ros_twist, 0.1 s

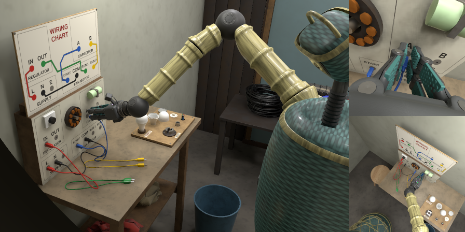R 948 -36 188, 92 10 -37, 11 -99 1, 11. Camera 15 937 907, 43 -77 -48, -86 -51 5

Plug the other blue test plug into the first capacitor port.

twist: {linear: {x: 0.011, y: 0.001, z: -0.002}, angular: {x: 0.00, y: 0.00, z: 0.00}}
gripper: {position: 0.000}
